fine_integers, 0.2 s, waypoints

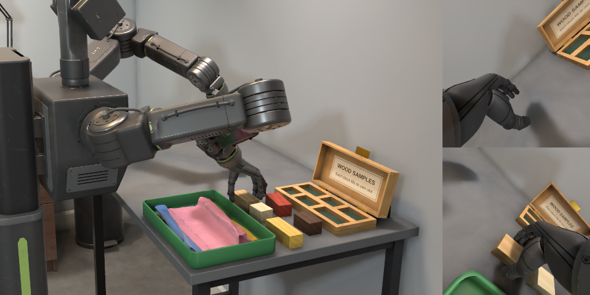R 447 -97 828, 0 0 -100, 100 1 0, 56, tips 13 5 105, 18 74 105, 4 73 106, -10 74 102, -23 73 92. L 540 115 932, 0 0 -100, -100 5 0, 48, tips 12 -9 104, 18 -70 106, 3 -70 105, -11 -70 102, -23 -72 91. Base. Camera -332 -1399 1412, 46 84 -29, 88 -47 2
44698,-9702,82781,22118,22283,44,5596,1275,494,10471,1793,7352,10529,355,7348,10559,-1047,7396,10223,-2278,7315,9221,53973,11451,93233,21619,-22792,37,4807,1250,-913,10431,1792,-6963,10559,325,-6998,10532,-1091,-6986,10245,-2342,-7162,9142,0,0,0

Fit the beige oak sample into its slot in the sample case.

44694,-9693,82795,22113,22289,54,5091,1275,794,10471,1793,6952,10529,355,6948,10559,-1047,6996,10223,-2278,7215,9171,53962,11438,93237,21620,-22796,46,4826,1255,-896,10430,1788,-6981,10559,329,-7005,10529,-1087,-6923,10241,-2330,-7125,9142,-10,-6,0
